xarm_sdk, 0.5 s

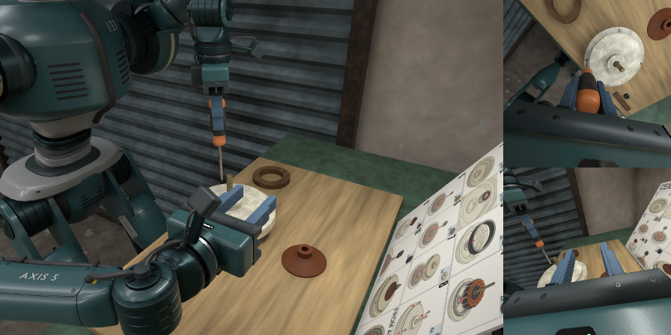R 541 -91 1022, -1 100 0, 100 1 0, 44. L 349 96 1038, 1 0 -100, 60 -80 0, 29. Base. Camera 760 -464 1318, -44 75 -49, 86 51 0
right.set_servo_cartesian([540.9, -90.8, 1022.0, 136.4, -89.8, 134.0])
right.set_gripper_position(340)
left.set_servo_cartesian([348.6, 95.8, 1038.2, 179.8, -0.6, 36.8])
left.set_gripper_position(223)
base.move(0.0, 0.0, 0.0)

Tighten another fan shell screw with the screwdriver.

right.set_servo_cartesian([541.4, -90.7, 1021.9, 142.3, -89.8, 128.1])
left.set_servo_cartesian([349.9, 97.3, 1034.2, 180.0, -0.3, -29.9])
left.set_gripper_position(0)
